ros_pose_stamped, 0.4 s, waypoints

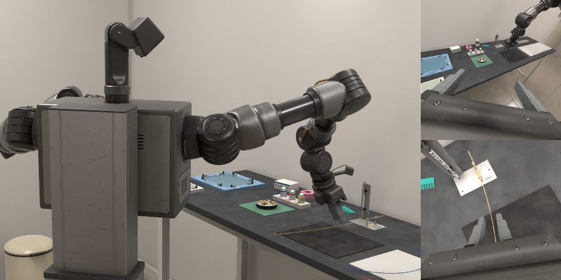R 452 -585 893, 22 -38 -90, -86 -51 1, 25. L 504 42 1119, 16 -90 -40, -99 -14 -9, 110. Camera -1436 -510 1477, 97 17 -18, 18 -98 2
right_pose: {position: {x: 0.4515, y: -0.5846, z: 0.8926}, orientation: {x: 0.847, y: -0.479, z: 0.197, w: 0.115}}
right_gripper: {position: 0.0247}
left_pose: {position: {x: 0.5045, y: 0.0425, z: 1.1192}, orientation: {x: 0.615, y: -0.568, z: 0.435, w: 0.331}}
left_gripper: {position: 0.1100}

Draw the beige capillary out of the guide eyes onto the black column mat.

right_pose: {position: {x: 0.4550, y: -0.5921, z: 0.8730}, orientation: {x: 0.848, y: -0.479, z: 0.196, w: 0.113}}
right_gripper: {position: 0.0111}
left_pose: {position: {x: 0.5038, y: 0.0429, z: 1.1196}, orientation: {x: 0.615, y: -0.568, z: 0.436, w: 0.331}}
